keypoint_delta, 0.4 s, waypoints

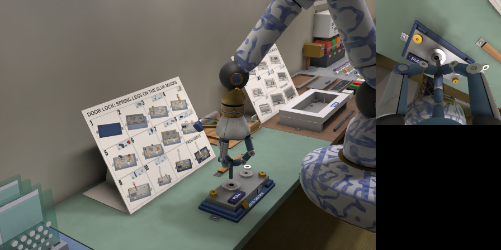R 109 504 989, -1 100 1, 54 0 84, 5, tips 0 -11 132, 10 5 132, -8 5 132. Base. Camera 1426, -1 36 93, 100 2 0

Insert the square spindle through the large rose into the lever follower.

R499506494501500504495501495t500503498i495497497m506497496
